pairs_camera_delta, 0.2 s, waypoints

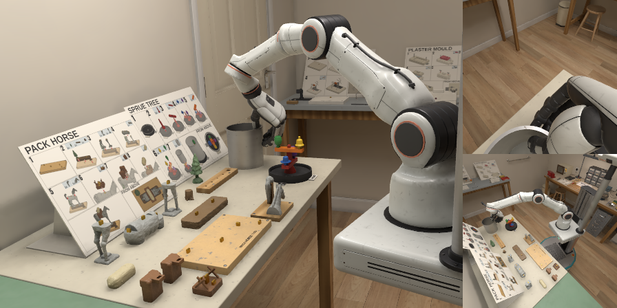R 111 -67 1730, -20 72 67, 97 22 5, 6, tips 21 52 177, 30 80 178, 6 79 178, -17 77 173, -39 79 155. Base. Camera 1341, -8 -96 -27

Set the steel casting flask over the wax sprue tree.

position x=+0 y=+0 z=+0 grip=-6 thumb thumb_x=+0 thumb_y=+4 thumb_z=+0 index index_x=+0 index_y=-5 index_z=+0 middle middle_x=+0 middle_y=+0 middle_z=-1 ring ring_x=+0 ring_y=-2 ring_z=+0 little little_x=+1 little_y=-2 little_z=+0 | base forward=+0 left=+0 turn_left=+0.0
